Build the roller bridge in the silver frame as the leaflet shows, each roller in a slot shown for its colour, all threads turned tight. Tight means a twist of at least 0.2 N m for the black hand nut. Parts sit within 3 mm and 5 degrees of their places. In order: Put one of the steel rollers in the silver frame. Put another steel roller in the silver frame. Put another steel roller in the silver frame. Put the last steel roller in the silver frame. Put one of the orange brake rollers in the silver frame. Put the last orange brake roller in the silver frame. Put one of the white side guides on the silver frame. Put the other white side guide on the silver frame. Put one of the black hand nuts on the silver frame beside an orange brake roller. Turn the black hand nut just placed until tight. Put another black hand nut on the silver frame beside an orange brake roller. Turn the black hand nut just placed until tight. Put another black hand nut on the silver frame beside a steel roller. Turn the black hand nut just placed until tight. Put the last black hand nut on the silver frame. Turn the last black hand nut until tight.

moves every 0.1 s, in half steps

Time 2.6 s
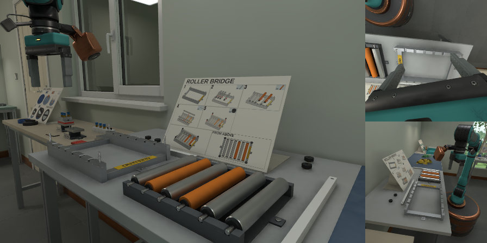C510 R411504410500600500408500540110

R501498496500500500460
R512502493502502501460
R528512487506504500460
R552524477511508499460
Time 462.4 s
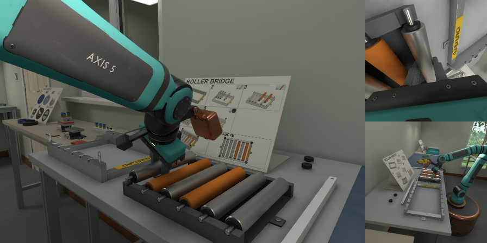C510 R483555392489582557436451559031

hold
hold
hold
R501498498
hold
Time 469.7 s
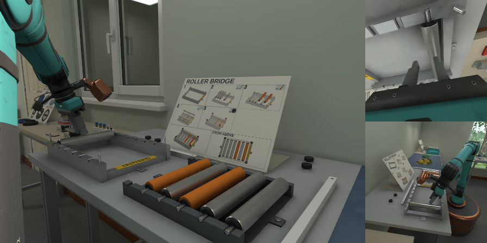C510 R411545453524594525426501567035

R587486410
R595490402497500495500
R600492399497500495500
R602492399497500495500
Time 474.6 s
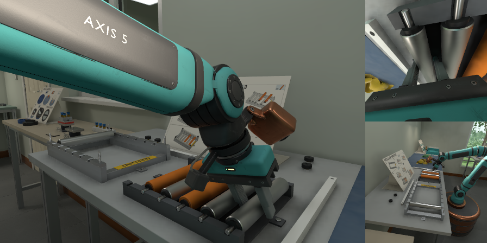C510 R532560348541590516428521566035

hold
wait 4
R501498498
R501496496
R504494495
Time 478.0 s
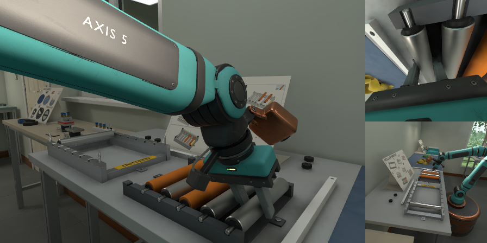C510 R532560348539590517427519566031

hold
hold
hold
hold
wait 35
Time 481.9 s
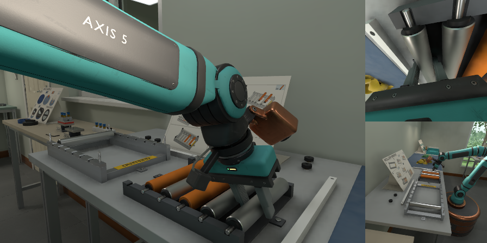C510 R532560348539590517427519566031

hold
hold
hold
hold
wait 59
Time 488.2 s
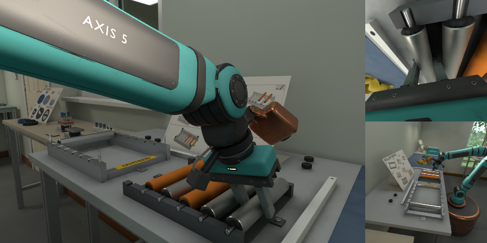C510 R532560348539590517427519566031

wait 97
R512486487
hold
hold
hold
hold
hold
hold
hold
hold
hold
hold
hold
hold
hold
hold
hold
hold
hold
hold
hold
hold
hold
hold
hold
hold
hold
hold
hold
hold
hold
hold
hold
hold
hold
hold
hold
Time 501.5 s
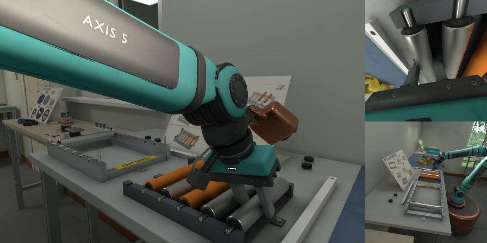C510 R532560348539590517427519566031

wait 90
R510486486
hold
hold
hold
hold
hold
hold
hold
hold
hold
hold
hold
hold
hold
hold
hold
hold
hold
hold
hold
hold
hold
hold
hold
hold
hold
hold
hold
hold
hold
hold
hold
hold
hold
hold
hold
hold
hold
hold
hold
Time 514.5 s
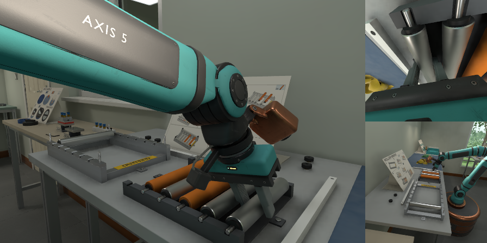C510 R532560348539590517427519566031

hold
hold
hold
hold
hold
hold
hold
hold
hold
hold
hold
hold
hold
hold
hold
hold
hold
hold
hold
hold
hold
hold
hold
hold
hold
hold
hold
hold
hold
hold
hold
hold
hold
hold
hold
hold
hold
hold
R512486487
hold
hold
R511486489
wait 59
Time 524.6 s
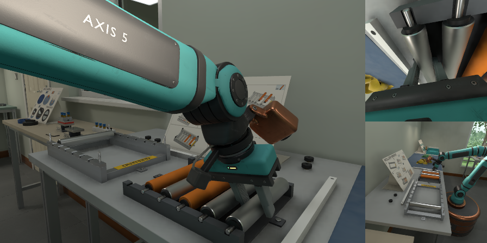C510 R532559348539590517427519566031

hold
hold
hold
hold
hold
hold
hold
hold
hold
hold
hold
hold
hold
hold
hold
hold
hold
hold
hold
hold
hold
R512486487
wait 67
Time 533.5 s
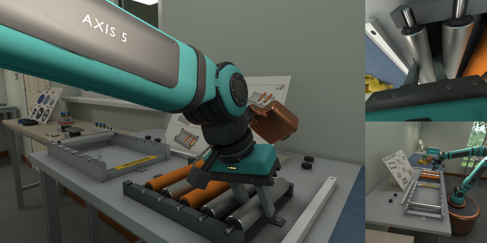C510 R532559348539590517427519566031

hold
hold
hold
hold
hold
hold
hold
hold
hold
hold
R512486487
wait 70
R512486487
hold
hold
hold
hold
hold
hold
hold
hold
hold
hold
hold
hold
hold
hold
hold
hold
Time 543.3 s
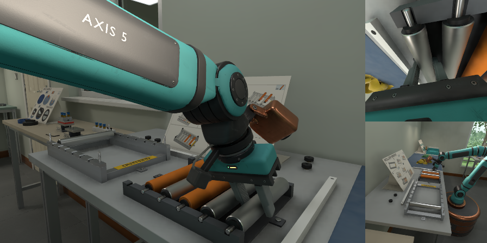C510 R532559348539590517427519566032

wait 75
R512486487
hold
hold
hold
hold
hold
hold
hold
hold
hold
hold
hold
hold
hold
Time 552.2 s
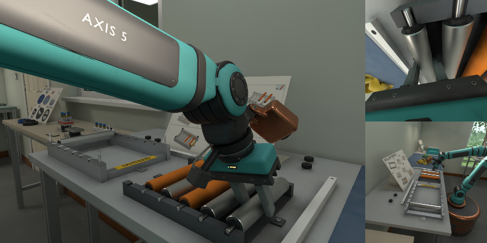C510 R532559348539590517427519566032

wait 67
R512486487
hold
hold
hold
hold
hold
hold
hold
hold
hold
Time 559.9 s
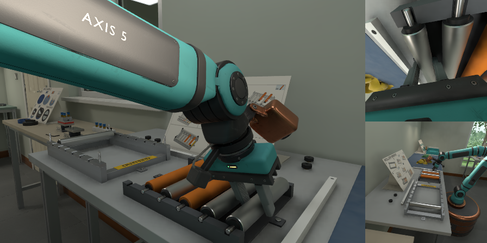C510 R532559348539590517427519566032

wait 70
R512486487
hold
hold
hold
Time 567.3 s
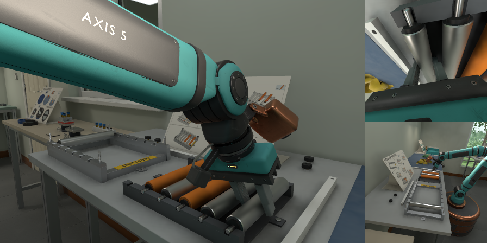C510 R532559348539590517427519566032

hold
R511486489
hold
hold
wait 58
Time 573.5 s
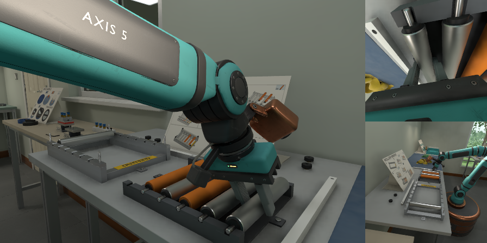C510 R532559348539590517427519566031

hold
hold
hold
hold
hold
hold
hold
hold
hold
hold
hold
hold
hold
hold
hold
hold
R512486487
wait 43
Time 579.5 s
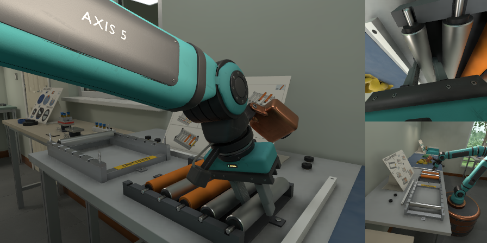C510 R532559348539590517427519566032

hold
hold
hold
hold
hold
hold
hold
hold
hold
hold
hold
hold
hold
hold
hold
hold
hold
hold
hold
hold
hold
hold
hold
R512486487
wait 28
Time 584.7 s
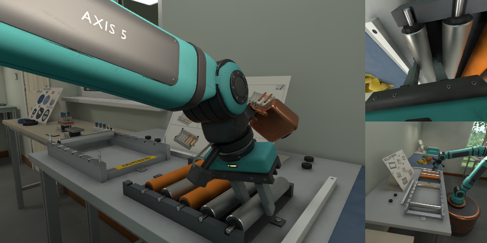C510 R532558348539590517427519566032

hold
hold
hold
hold
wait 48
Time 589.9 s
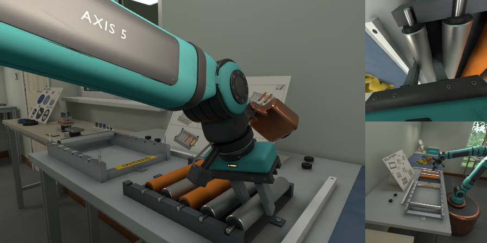C510 R532558348539590517427519566031

hold
hold
hold
hold
hold
hold
hold
hold
hold
hold
hold
hold
hold
hold
R512486487
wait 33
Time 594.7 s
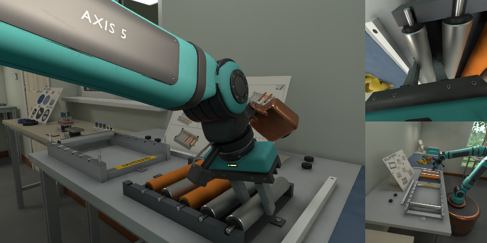C510 R532558348539590517427519566031

hold
hold
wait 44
R512486487
hold
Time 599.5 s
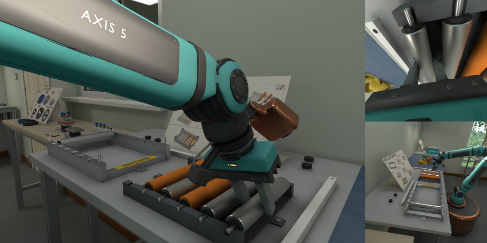C510 R532558348539590517427519566031

hold
hold
hold
hold
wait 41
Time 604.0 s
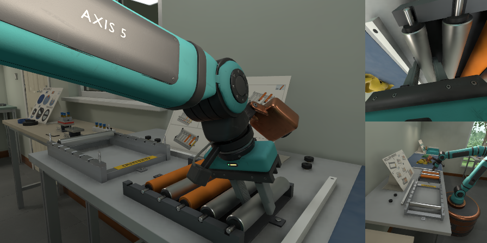C510 R532558348539590517427519566031

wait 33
R512486487
hold
hold
hold
hold
hold
hold
hold
hold
hold
hold
hold
hold
hold
hold
hold
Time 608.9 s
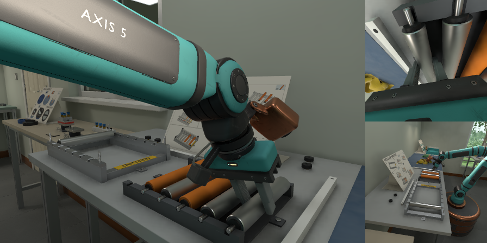C510 R532558348539590517427519566031

hold
hold
hold
hold
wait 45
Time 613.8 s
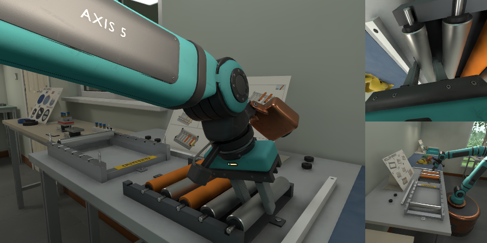C510 R532558348539591517427519566031

R512486487
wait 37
R511486489
hold
hold
hold
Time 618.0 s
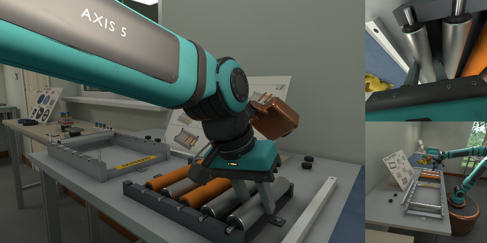C510 R532558348539591517427519566031

hold
hold
hold
hold
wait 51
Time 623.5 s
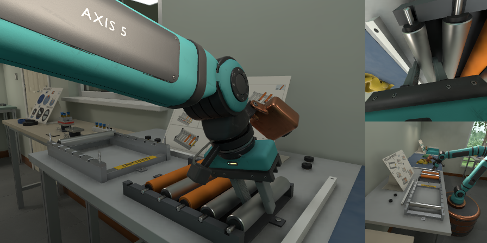C510 R532558348539591517427519566031

hold
hold
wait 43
R512486487
hold
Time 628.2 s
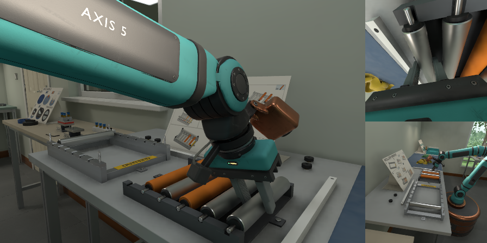C510 R532558348539591517427519566031

hold
hold
hold
hold
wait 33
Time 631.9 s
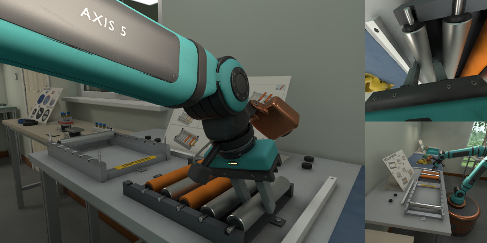C510 R532557348539591517427518566031

hold
hold
hold
hold
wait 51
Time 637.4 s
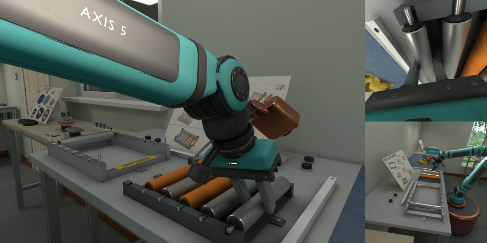C510 R532557348539591517427518566031

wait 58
R510486486
hold
hold
hold
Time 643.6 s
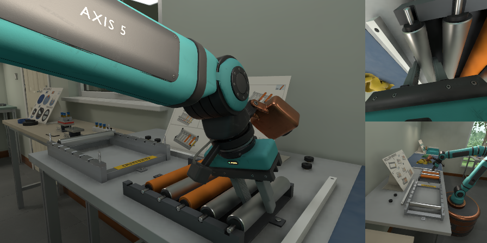C510 R532557348539590517427518566031

hold
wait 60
R512488487
hold
hold
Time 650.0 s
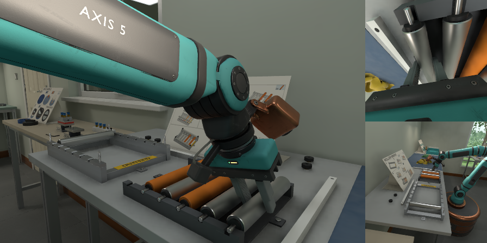C510 R532557348539590518427518566031

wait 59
R512488487
hold
hold
R512486487
hold
hold
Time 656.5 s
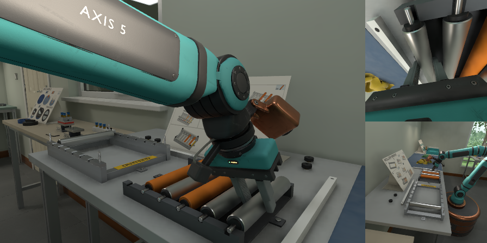C510 R532557347539591518427518566031

hold
hold
hold
hold
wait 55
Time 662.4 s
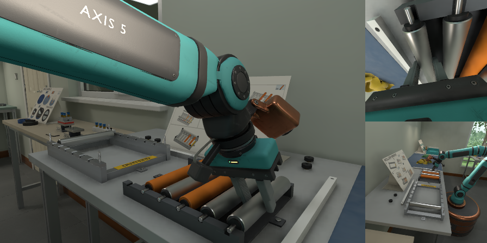C510 R532557347538591518427518566031

hold
hold
hold
hold
hold
hold
hold
hold
hold
hold
hold
hold
hold
hold
hold
hold
hold
hold
hold
R510486486
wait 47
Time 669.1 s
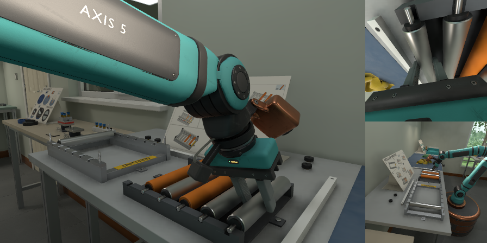C510 R532557347539591518427518566031

hold
hold
hold
hold
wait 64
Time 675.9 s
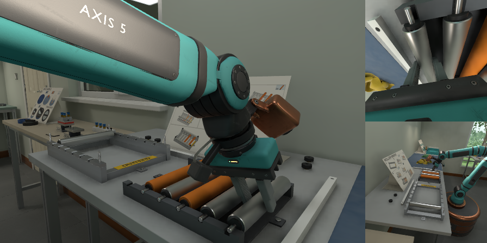C510 R532557347539591518427518566031

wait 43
R512486487
hold
hold
hold
hold
hold
hold
hold
hold
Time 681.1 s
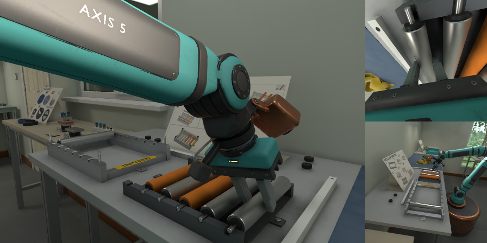C510 R532557347539591518427518566031

hold
hold
hold
hold
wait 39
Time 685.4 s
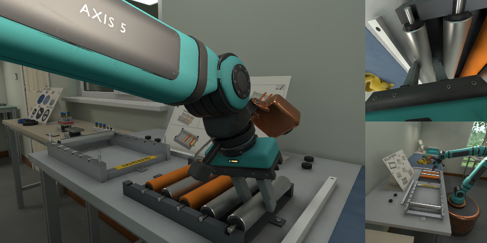C510 R532556347539591518427518566032

hold
hold
hold
hold
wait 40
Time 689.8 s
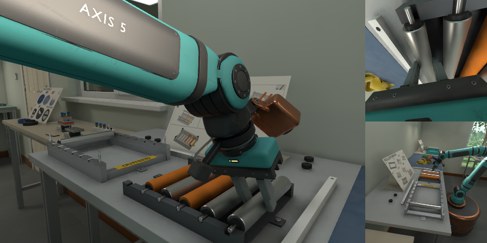C510 R532556347539591518427518566032

hold
hold
hold
hold
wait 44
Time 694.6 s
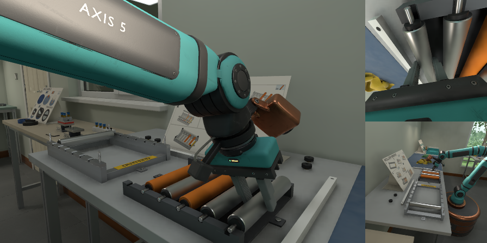C510 R532556347539591518427518566032

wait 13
R510488486
hold
hold
hold
hold
hold
hold
hold
R512486487
hold
hold
hold
hold
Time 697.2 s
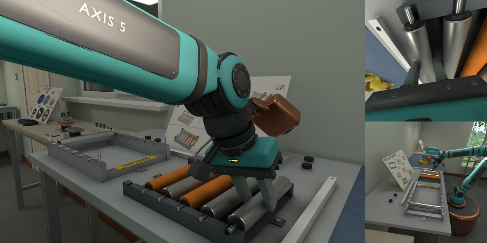C510 R532556347539591518427518566032

hold
hold
hold
hold
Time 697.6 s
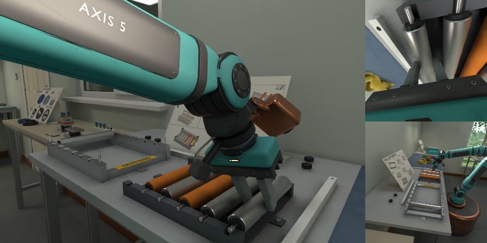C510 R533556347539591518427518566032

hold
hold
hold
hold
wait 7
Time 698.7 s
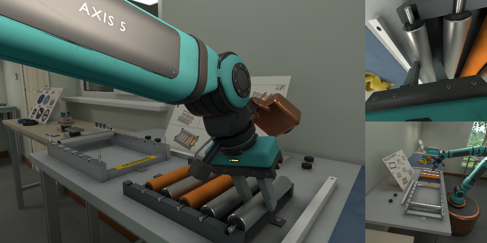C510 R533556347539591518427518566032

hold
hold
hold
hold
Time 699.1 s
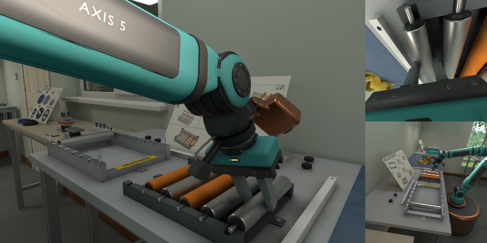C510 R533556347539591518427518566031

hold
hold
hold
hold
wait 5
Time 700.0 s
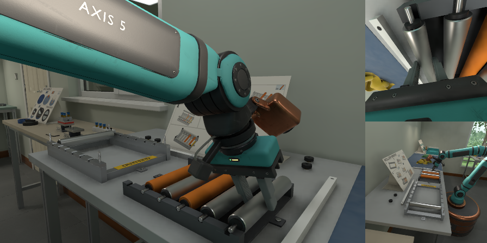C510 R533556347539591518427518566031

hold
hold
hold
hold
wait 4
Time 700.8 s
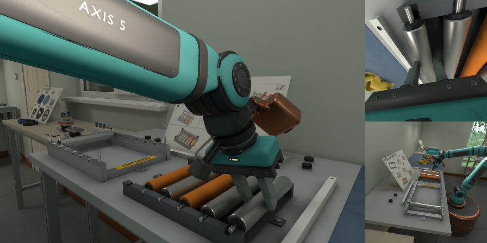C510 R533556347539591518427518566031

hold
R509490488
hold
hold
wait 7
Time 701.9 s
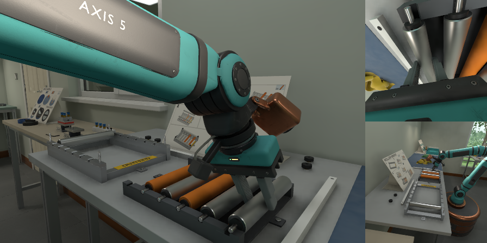C510 R533556347539590518427518566031

hold
hold
hold
hold
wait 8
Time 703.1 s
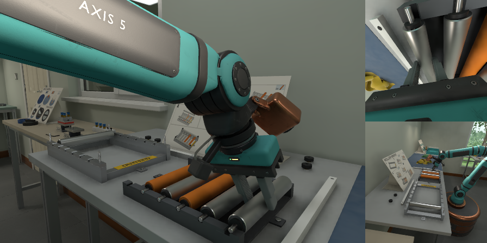C510 R533556347539590518427518566031

hold
hold
hold
hold
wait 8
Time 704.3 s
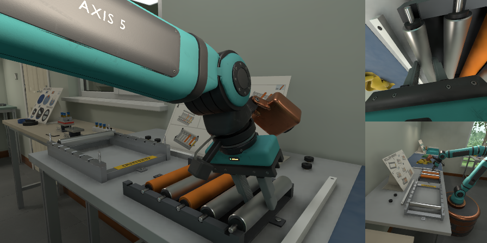C510 R533556347539590518427518566031

hold
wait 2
R506494491
hold
R504496493
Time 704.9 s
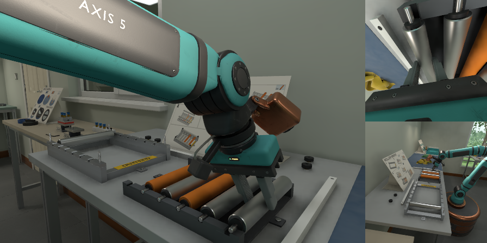C510 R533556347539590517427519566031

R504496495
hold
hold
R504498495
R503498497
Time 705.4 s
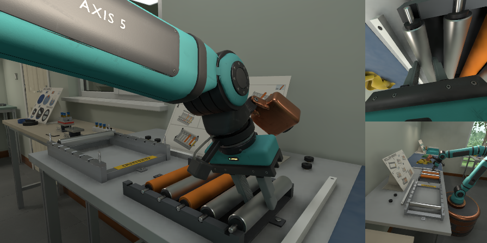C510 R533555347540590517428519566031

hold
hold
R501498498
hold
